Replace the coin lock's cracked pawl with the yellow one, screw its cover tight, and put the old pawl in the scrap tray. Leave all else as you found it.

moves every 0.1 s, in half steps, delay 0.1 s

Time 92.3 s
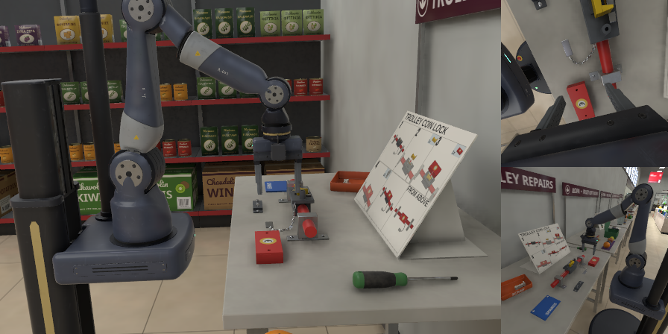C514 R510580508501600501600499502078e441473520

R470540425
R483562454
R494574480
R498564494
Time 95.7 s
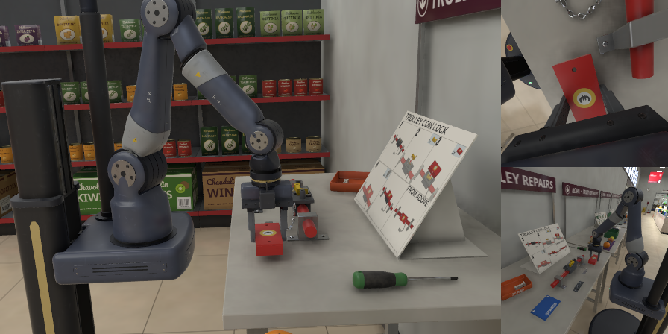C514 R505598495500600500600500502057e451475514

R504396512
R511404528
R523438560
R536472585
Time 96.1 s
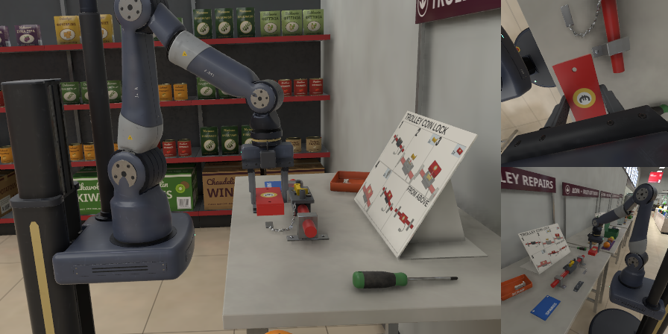C514 R507578501500600499600500501057e439473520

R542490599
R542498599
R542500601
R544502605
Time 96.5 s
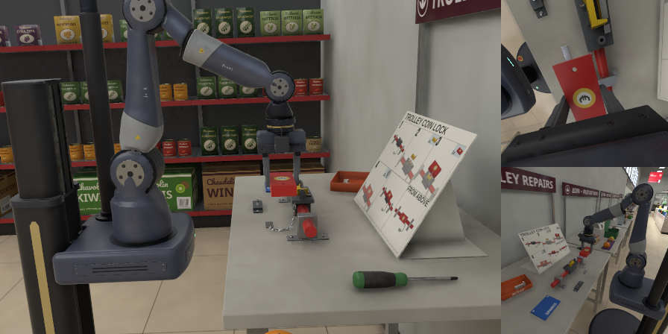C514 R517577523500600499600500502057e445473523

R544502605
R542502599
R534510583
R525522563
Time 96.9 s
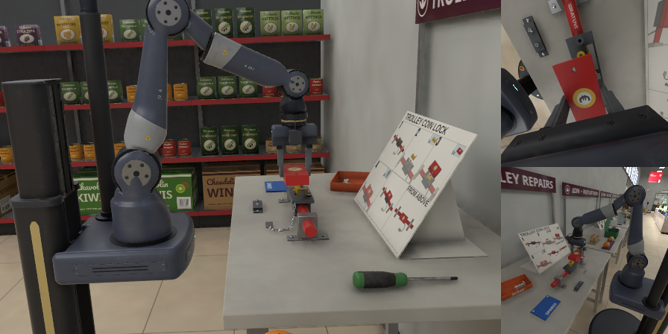C514 R526578544500600499600500502057e454476529

R519532540502502500500
R510538522
R504534508
R500530502
